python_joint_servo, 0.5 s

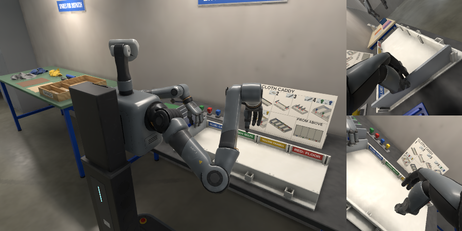R joints -20 56 55 137 82 -98 9, 365 -450 235, 0 0 -100, 99 13 0, 53, tips 17 11 124, 27 81 125, 6 82 125, -16 82 121. L joints 58 36 -55 112 82 -67 -17, 461 -89 93, 0 -2 -100, 9 100 -2, 11, tips 16 -33 124, 25 -60 125, 6 -60 125, -14 -58 121. Torso joints 599. Base. Camera -557 -752 728, 70 57 -43, 61 -79 -4
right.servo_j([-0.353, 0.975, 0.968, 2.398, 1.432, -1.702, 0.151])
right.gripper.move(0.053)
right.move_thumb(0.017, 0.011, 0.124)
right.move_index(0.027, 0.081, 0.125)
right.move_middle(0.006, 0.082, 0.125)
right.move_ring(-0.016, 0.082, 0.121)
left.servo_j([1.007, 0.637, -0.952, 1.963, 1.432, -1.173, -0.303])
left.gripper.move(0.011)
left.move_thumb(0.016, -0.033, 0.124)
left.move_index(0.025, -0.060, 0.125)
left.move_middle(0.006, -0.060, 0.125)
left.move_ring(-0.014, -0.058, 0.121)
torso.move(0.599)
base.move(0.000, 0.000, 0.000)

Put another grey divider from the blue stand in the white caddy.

right.servo_j([-0.255, 1.072, 0.766, 2.460, 1.468, -1.604, 0.196])
right.gripper.move(0.029)
right.move_thumb(0.017, 0.020, 0.124)
right.move_index(0.026, 0.068, 0.125)
right.move_middle(0.006, 0.069, 0.125)
right.move_ring(-0.015, 0.066, 0.121)
left.servo_j([1.069, 0.709, -0.816, 1.995, 1.576, -1.283, -0.298])
left.gripper.move(0.023)
left.move_thumb(0.016, -0.027, 0.124)
left.move_index(0.025, -0.067, 0.125)
left.move_middle(0.006, -0.065, 0.124)
left.move_ring(-0.014, -0.066, 0.121)
